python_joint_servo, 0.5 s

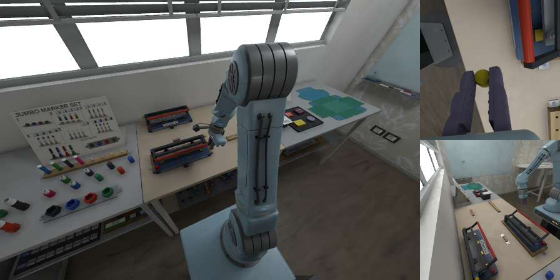R joints 11 18 -4 123 -138 -56 -109, 443 -32 158, 0 33 -94, 100 -1 -1, 16. Torso joints 530. Head -23 46. Camera 14 152 669, 64 -28 -72, -40 -92 0
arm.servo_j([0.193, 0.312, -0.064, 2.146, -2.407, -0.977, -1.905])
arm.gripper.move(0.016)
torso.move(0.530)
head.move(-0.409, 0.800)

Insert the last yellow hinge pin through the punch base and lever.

arm.servo_j([-0.331, 0.413, -0.153, 1.944, -2.819, -0.924, -1.184])
arm.gripper.move(0.009)
head.move(-0.408, 0.800)
